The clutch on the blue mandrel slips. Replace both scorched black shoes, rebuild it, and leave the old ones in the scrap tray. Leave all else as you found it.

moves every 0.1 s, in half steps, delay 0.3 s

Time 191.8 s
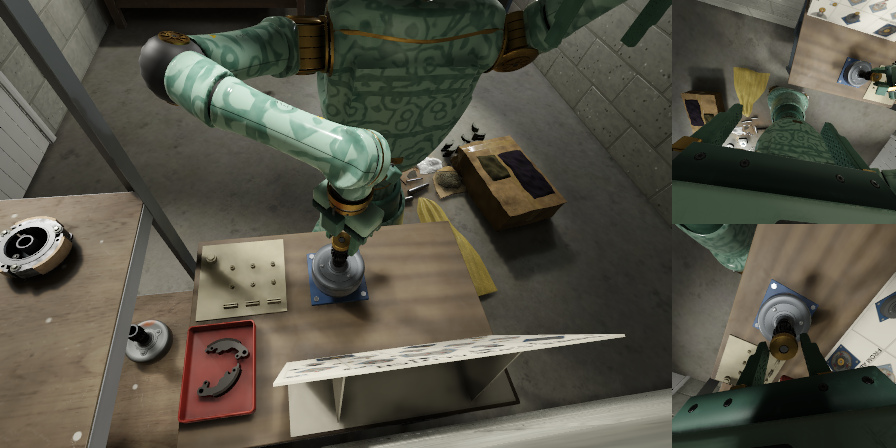C557 R513633328500600500586500449044e449571362 L593557363500600497401500487110e644531408

R500498500500430500460
R500498500501472502460
R501498502500496500490
R503498500500508500490
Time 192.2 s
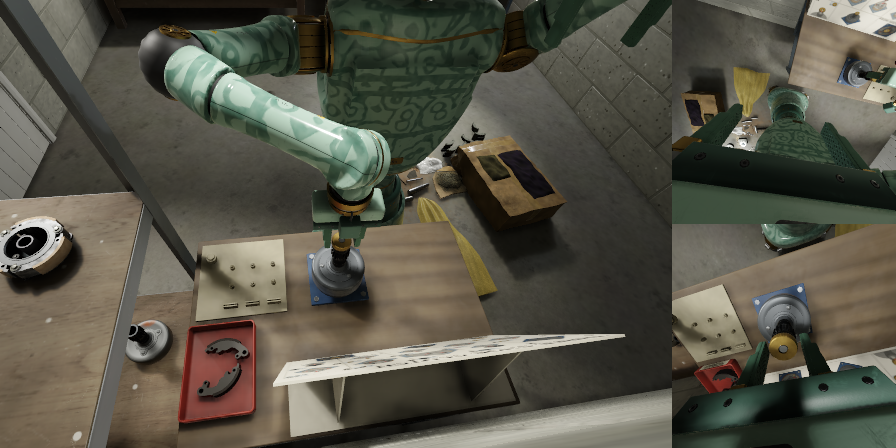C557 R512633328500600500597500523035e449569362 L593557363500600497401500487110e644531408

R503498500498548501490
R503500500498590501500e502500499
R503500500498612501500
R501500502498616501500
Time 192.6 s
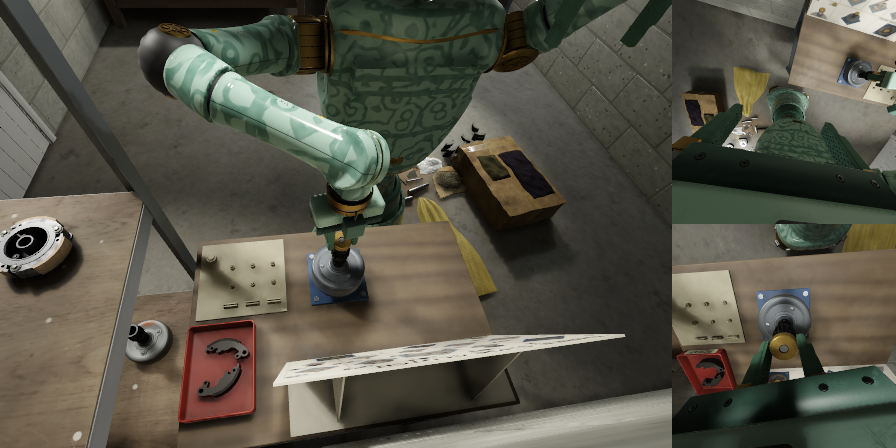C557 R512633328500600500597500524035e449570362 L593557363500600497401500487110e644531408

R501500502498618501500
R501500502498618501500
R503500500498618501500
R503500500498616501500
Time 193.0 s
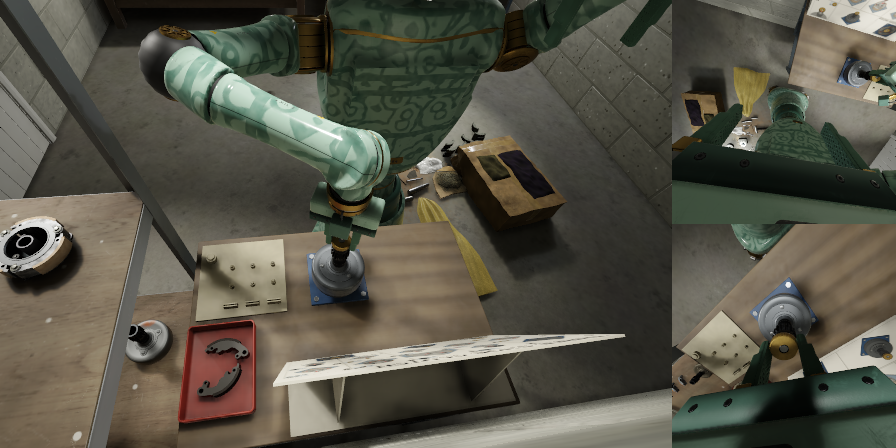C557 R512633328500600500586500450035e449571362 L593557363500600497401500487110e644531408

R503500500497616500500
R501500502497618500500
R501500502497618500500
R501500502497616500500e499508498
